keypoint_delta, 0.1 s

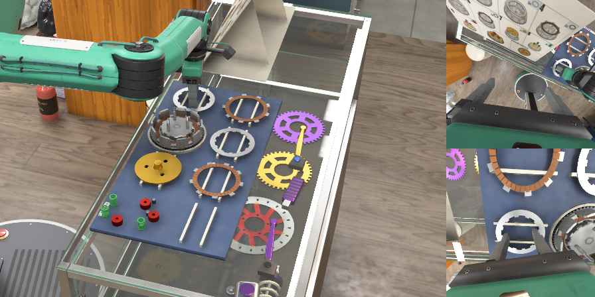R -54 1136 1548, 0 100 0, -4 0 -100, 50. L -61 865 1791, 0 100 0, 0 0 -100, 110. Base. Camera 1170, 1 65 76, 100 -2 0

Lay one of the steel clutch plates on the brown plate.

R501504500499500500499500500 B500500500
